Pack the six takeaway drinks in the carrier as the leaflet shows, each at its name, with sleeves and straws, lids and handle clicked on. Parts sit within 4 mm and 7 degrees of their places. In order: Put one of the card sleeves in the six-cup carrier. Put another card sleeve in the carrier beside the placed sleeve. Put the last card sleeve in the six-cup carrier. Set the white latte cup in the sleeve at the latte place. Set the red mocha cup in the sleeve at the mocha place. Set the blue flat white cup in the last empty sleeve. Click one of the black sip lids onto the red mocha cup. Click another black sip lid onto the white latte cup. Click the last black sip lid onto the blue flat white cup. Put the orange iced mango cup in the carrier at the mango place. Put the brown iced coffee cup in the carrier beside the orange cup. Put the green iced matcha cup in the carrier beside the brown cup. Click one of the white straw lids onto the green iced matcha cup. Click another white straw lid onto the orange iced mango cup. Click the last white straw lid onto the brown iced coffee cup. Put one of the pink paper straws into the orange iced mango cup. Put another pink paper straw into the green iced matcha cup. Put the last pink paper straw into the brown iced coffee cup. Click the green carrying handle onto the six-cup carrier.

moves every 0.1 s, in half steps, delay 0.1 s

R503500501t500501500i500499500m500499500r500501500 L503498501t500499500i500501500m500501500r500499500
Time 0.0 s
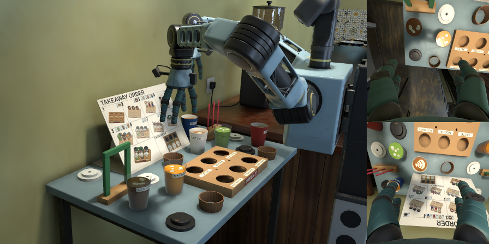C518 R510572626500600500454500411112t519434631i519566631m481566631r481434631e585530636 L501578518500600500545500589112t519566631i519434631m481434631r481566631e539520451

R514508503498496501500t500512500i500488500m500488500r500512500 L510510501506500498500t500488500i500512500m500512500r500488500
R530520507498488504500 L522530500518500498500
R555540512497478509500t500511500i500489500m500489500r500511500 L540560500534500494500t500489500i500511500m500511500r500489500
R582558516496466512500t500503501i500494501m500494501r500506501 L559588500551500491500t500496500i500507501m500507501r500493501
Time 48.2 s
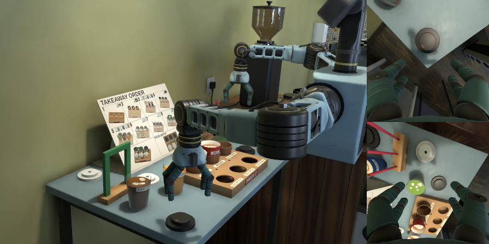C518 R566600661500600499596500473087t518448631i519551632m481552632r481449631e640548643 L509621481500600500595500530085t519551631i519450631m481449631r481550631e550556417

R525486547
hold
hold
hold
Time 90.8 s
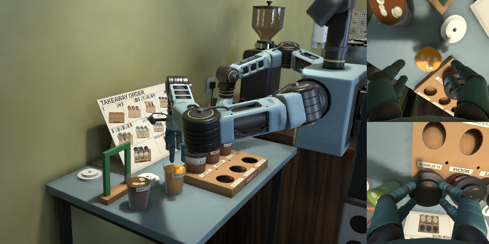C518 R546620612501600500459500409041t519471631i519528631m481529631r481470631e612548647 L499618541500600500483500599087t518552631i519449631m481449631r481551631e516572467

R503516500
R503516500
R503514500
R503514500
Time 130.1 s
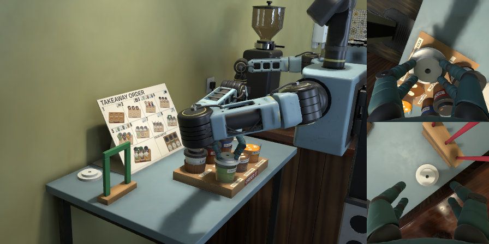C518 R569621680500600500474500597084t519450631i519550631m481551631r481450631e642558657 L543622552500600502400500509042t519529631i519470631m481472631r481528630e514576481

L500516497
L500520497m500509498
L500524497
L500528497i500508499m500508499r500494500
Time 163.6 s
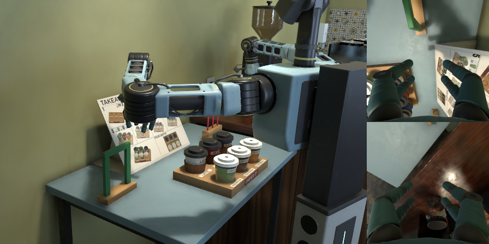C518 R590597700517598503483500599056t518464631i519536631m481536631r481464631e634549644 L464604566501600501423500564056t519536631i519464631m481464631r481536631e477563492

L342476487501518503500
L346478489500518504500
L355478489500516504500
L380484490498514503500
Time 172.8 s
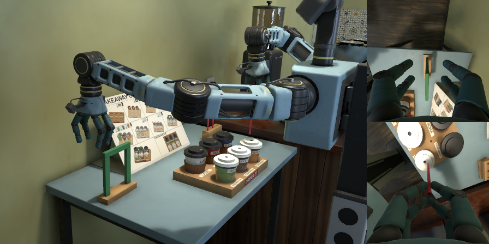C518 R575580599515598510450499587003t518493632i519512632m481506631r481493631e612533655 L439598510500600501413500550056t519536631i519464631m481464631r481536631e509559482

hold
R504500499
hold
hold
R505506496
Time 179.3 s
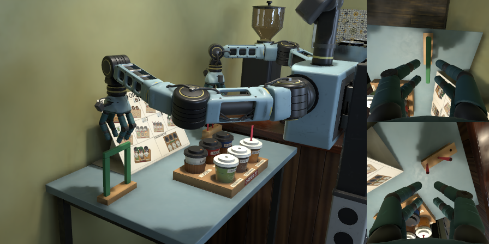C518 R538604668502600499589499545022t518481631i519519631m481519631r481481631e614548661 L453602533500600500413500550028t519522631i519478631m481478631r481522631e509563482

hold
hold
hold
hold
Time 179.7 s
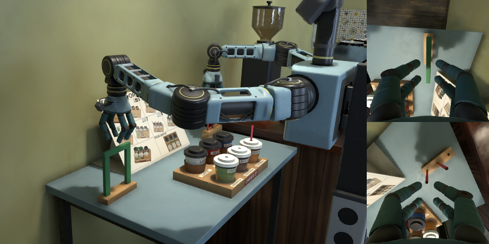C518 R537604671500600500593500538022t518481631i519519631m481519631r481481631e613548661 L453602533500600500413500550028t519522631i519478631m481478631r481522631e509563482

hold
hold
R503498498
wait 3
R500512497
R501524494
R501540494
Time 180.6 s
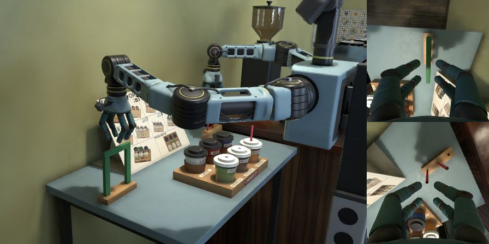C518 R536605671500600500593500538022t518481631i519519631m481519631r481481631e613548661 L453602533500600500413500550028t519522631i519478631m481478631r481522631e509563482

R502546496e492512499
R502544499
R503536500
R503522500
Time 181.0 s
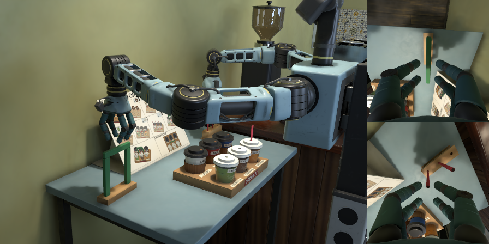C518 R536611670500600500593500538022t518481631i519519631m481519631r481481631e613550661 L453602533500600500413500550028t519522631i519478631m481478631r481522631e509563482

hold
hold
hold
hold
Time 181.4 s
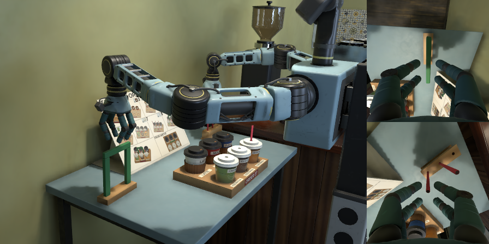C518 R536614670500600500593500538022t518481631i519519631m481519631r481481631e612551661 L453602533500600500413500550028t519522631i519478631m481478631r481522631e509563482

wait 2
Rt500505500i500495500m500496500r500504500
R504500499
Rt500505500i500495500m500496500
Rt500505500i500495500m500496500r500504500
Rt500505500i500495500m500496500r500504500
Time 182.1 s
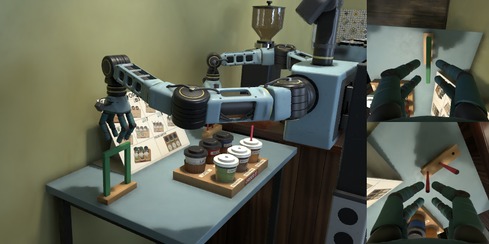C518 R536614670500600500593500538012t518486631i519514631m481515631r481485631e613551661 L453602533500600500413500550028t519522631i519478631m481478631r481522631e509563482

Rt500505500i500495500m500496500r500504500
Rt500505500i500495500m500496501r500504501
Rt500501500i500499500m500496501r500504501
Rm500495500r500504500
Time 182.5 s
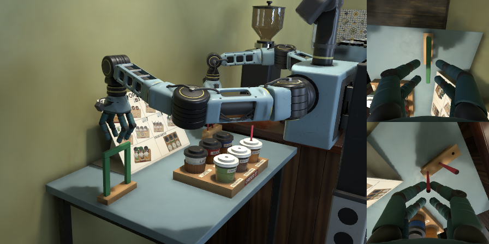C518 R536614670500600500593500538004t518491632i519511632m481511631r481489631e613551661 L453602533500600500413500550028t519522631i519478631m481478631r481522631e509563482

Rm500494500r500506500
Rt500504498i500495498m500497498r500503498
Rt500506498i500492497m500496498r500504498
hold
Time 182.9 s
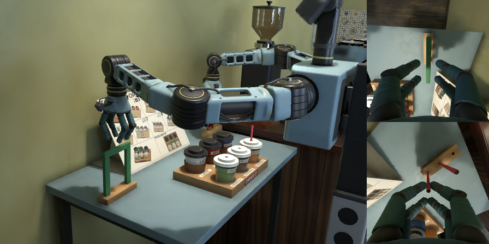C518 R536614670500600500593500538004t518491631i519511632m481507631r481493631e613551661 L453602533500600500413500550028t519522631i519478631m481478631r481522631e509563482

hold
R504478499
R504458499
R503438500
R502430499
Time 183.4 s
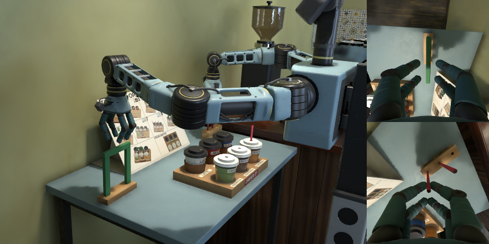C518 R537612670500600500593500538003t518492631i519511632m481506631r481493631e613550661 L453602533500600500413500550028t519522631i519478631m481478631r481522631e509563482

R502418496
R503406488
R505396465
R507392438
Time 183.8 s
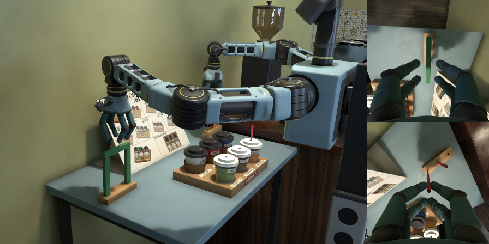C518 R536600670500600500593500538003t518492631i519511632m481506631r481493631e613546660 L453602533500600500413500550028t519522631i519478631m481478631r481522631e509563482

R508410401
R510436372
R511464350e493468485
R512482339
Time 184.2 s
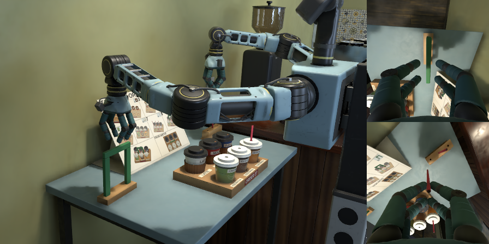C518 R537585657499600501593500538003t518492631i519511632m481506631r481493631e614540659 L453602533500600500413500550028t519522631i519478631m481478631r481522631e509563482

R513490336
R514494335
R513496334
R513496334
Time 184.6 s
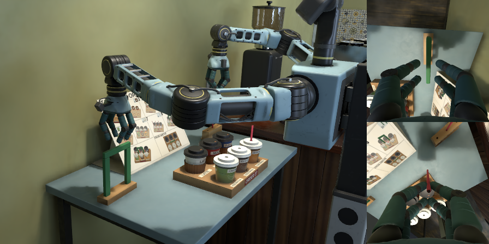C518 R539582632500600501593500538003t518492631i519511632m481506631r481493631e611535656 L453602533500600500413500550028t519522631i519478631m481478631r481522631e509563482

R513496334e447472453
R513494334
R513494334
R514494332
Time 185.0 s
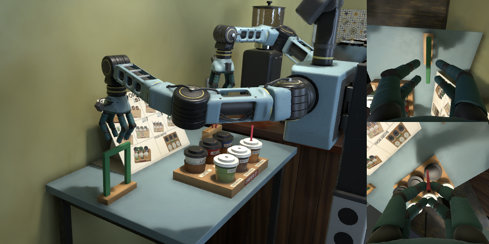C518 R541581606500600501593499538003t518492631i519511632m481506631r481493631e603531649 L453602533500600500413500550028t519522631i519478631m481478631r481522631e509563482

R514496335
R516496334
R514496335
R514496335
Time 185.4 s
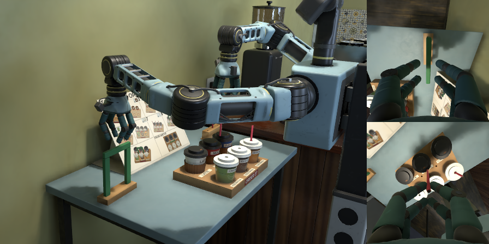C518 R542580579500600502593499538003t518492631i519511632m481506631r481493631e593526636 L453602532500600500413500550028t519522631i519478631m481478631r481522631e509563482

R513498349496500501500
R512500368
R511506404
R507510438
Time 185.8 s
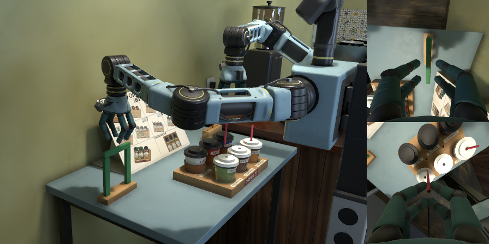C518 R544580555500600501593499538003t518492631i519511632m481506631r481493631e585524619 L453602532500600500413500550028t519522631i519478631m481478631r481522631e509563482

R506510469
hold
R503504498
hold
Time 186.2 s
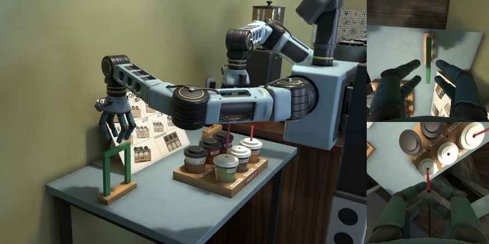C518 R545581547500600500593500538003t518492631i519511632m481506631r481493631e583525614 L453602532500600500413500550028t519522631i519478631m481478631r481522631e509563482

hold
hold
R502508499502500499500
R502516499503500498500
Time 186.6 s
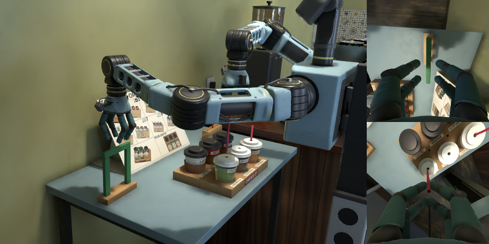C518 R545582547500600500593500538003t518492631i519511632m481506631r481493631e583525614 L453602532500600500413500550028t519522631i519478631m481478631r481522631e509563482

R502522499e493504488
R501520502e497502493
R501514502
R504508502500500500500
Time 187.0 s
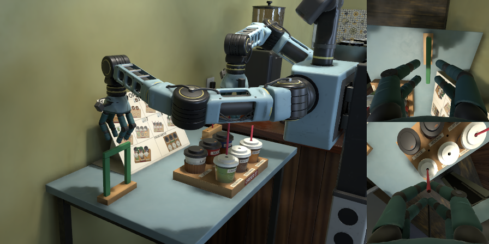C518 R544585547502600501593498538003t518492631i519511632m481506631r481493631e582525612 L453602532500600500413500550028t519522631i519478631m481478631r481522631e509563482

hold
hold
hold
R503498500
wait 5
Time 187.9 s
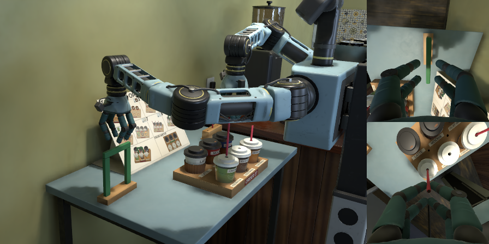C518 R544586547502600501593498538003t518492631i519511632m481506631r481493631e582525612 L453602532500600500413500550028t519522631i519478631m481478631r481522631e509563482

R504500502
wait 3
R504502502
R504506499
R504516499
R504524499
R504536502
